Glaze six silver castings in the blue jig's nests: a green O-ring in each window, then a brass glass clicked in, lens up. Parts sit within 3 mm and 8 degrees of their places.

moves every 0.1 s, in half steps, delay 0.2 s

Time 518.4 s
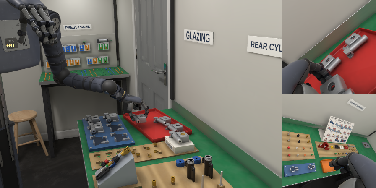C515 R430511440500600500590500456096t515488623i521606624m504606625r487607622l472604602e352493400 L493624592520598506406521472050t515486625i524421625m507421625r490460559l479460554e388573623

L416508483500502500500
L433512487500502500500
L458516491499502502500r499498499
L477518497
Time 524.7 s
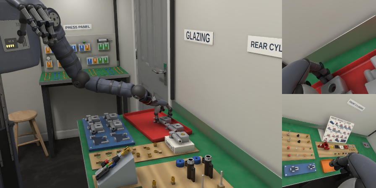C515 R430511440500600500590500456096t515488623i521606624m504606625r487607622l472604602e352493400 L526633603517598511418520447055t515489625i524419626m507419626r490460566l479461559e420576605

Lt501483498i499504499m499505498r500500497l500500498
Lt502471495i499509498m499509496
Li499511498m500511497r500500497l501500497
L500498500t502470494i499517497m500516496r500500497l501499497
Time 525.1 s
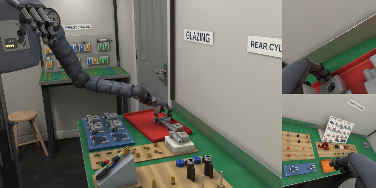C515 R430511440500600500590500456096t515488623i521606624m504606625r487607622l472604602e352493400 L525633603517598511418520447052t515488625i524421626m506421625r490460564l479461558e420576605

L497482497r500500497
L489466491501502498500r500500497l500500498
L466458472501506498500t502470493r500500497l500500498e468504520
L440460451500510500500
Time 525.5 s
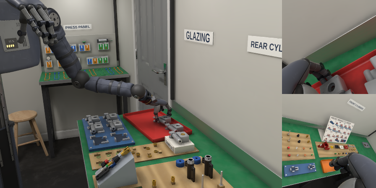C515 R430511440500600500590500456096t515488623i521606624m504606625r487607622l472604602e352493400 L525630602517598511418521447050t515487625i524422625m507422625r490460561l479460555e419576605

L424468435500512500500i498515497r500499497l500499498
L416480426500514500500
L414488425500514500500
L414494425500514500500r499499499l500499499e440508497
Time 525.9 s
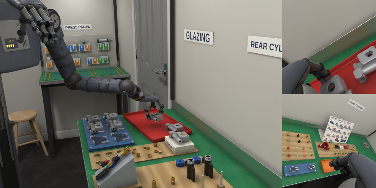C515 R430511440500600500590500456096t515488623i521606624m504606625r487607622l472604602e352493400 L511623591519598510414521454050t515487624i524422625m507422625r491459558l479460552e409578608

L416498426500514500500
L415502427499514502500
L415506427499514502500r500498499
L417508427500514500500e447502485
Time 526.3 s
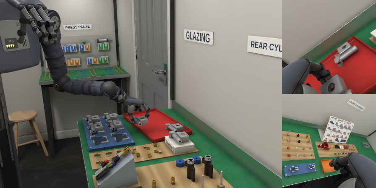C515 R430511440500600500590500456096t515488623i521606624m504606625r487607622l472604602e352493400 L492622574520598508410522463050t515487624i523422625m507422625r490458557l478459551e395580607

L428512436500510500500e464498496
L443516450500508500500e487496510
L463520470e497498510
L481520485499504502500e496500502
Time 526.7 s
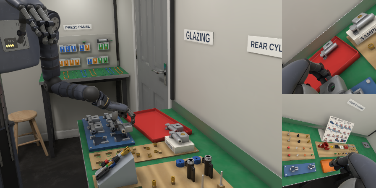C515 R430511440500600500590500456096t515488623i521606624m504606625r487607622l472604602e352493400 L475624559521598506407522471050t515487624i523422625m507422625r490457556l478459551e383581605

L492512494e497500497
hold
hold
hold
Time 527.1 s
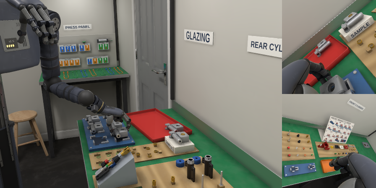C515 R430511440500600500590500456096t515488623i521606624m504606625r487607622l472604602e352493400 L471627556521598506406521474050t515487624i523422625m507422625r490457556l478459551e382580606

hold
L503500500500500503500
L503502497502500504500
L501504498
L500508500
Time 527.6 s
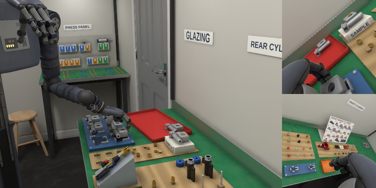C515 R430511440500600500590500456096t515488623i521606624m504606625r487607622l472604602e352493400 L472627556520598505406520474050t515487624i523422625m507422625r490457556l478459551e383580605

L500510500
L500510500
L500510500
L500508500
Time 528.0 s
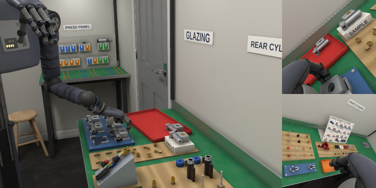C515 R430511440500600500590500456096t515488623i521606624m504606625r487607622l472604602e352493400 L472629555519598506406520474050t515488624i523423625m507422625r490457556l478459551e383581605

hold
hold
L500500500
hold
Lt501469494i499514498
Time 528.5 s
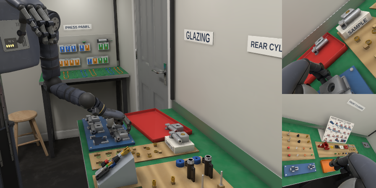C515 R430511440500600500590500456096t515488623i521606624m504606625r487607622l472604602e352493400 L472630555519598506406520474050t515487624i523422625m507422625r490457556l478459551e383581604

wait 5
Lt501478497i500510499m500510498
Lt500494500i500503500m500503500
Lt500501500i500499500m500499500
Lt500502500i499498500m500498500
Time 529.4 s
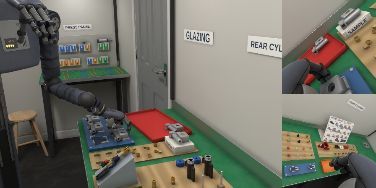C515 R430511440500600500590500456096t515488623i521606624m504606625r487607622l472604602e352493400 L472630555519598506406520474051t515488625i524422625m507422625r490457556l478459551e383581604

Lt500503500i500497500m500497500
Lt500504500i500496500m500496500
Lt500510500i500488500m500488500r500501502l501502503
Lt500512500i500486500m500486500r500502506l500502505
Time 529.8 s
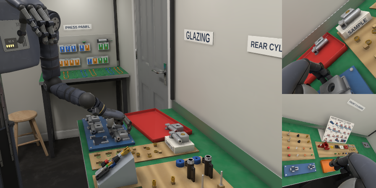C515 R430511440500600500590500456096t515488623i521606624m504606625r487607622l472604602e352493400 L472630555519598506406520474057t515491625i523419625m507419626r490457556l478459551e383581604

Lt500509500r500502504
Lt500503500r500501506
Lr500501505l501500502
hold
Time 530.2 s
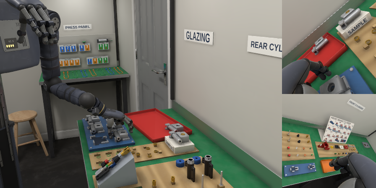C515 R430511440500600500590500456096t515488623i521606624m504606625r487607622l472604602e352493400 L472630555519598506406520474082t515502625i524406626m507406626r490459561l478461555e383581604

Ll501500502
Lr500500501l500500502
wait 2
L500494500
L500478500
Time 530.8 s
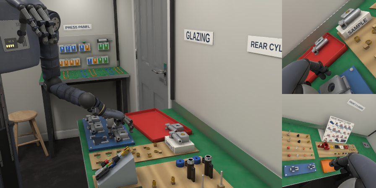C515 R430511440500600500590500456096t515488623i521606624m504606625r487607622l472604602e352493400 L472630555519598506406520474083t515502625i524405626m507405626r490460566l479461559e383581604

L503464503
L522460508
L547464515500498500500
L579474523500496500500
